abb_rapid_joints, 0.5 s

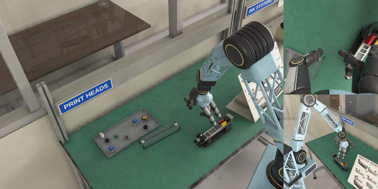R joints -7 26 -35 128 36 22 126, 570 -221 122, 18 -11 -98, -98 2 -19, 47, tips 0 -36 175, 30 122 159, 0 34 178, -30 124 157. Torso joints 479. Base. Camera 107 789 1279, 47 -56 -68, -81 -57 -8
MoveAbsJ [-7.3,25.6,-34.7,127.6,35.7,22.2,126.2], vmax, fine, tool0;
g_MoveTo 47.1;
Set_thumb [0.0,-36.5,175.3];
Set_index [30.3,122.4,159.1];
Set_middle [0.0,34.0,177.9];
Set_ring [-30.3,124.4,156.9];
Set_torso [479.0];
Set_base [0.0,0.0,0.0];

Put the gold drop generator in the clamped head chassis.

MoveAbsJ [-10.3,34.2,-30.2,111.1,32.1,30.2,128.8], vmax, fine, tool0;
g_MoveTo 47.3;
Set_thumb [0.0,-36.6,175.2];
Set_index [30.3,125.9,155.7];
Set_middle [0.0,34.0,177.8];
Set_ring [-30.3,124.5,156.8];
Set_base [0.1,0.0,0.0];
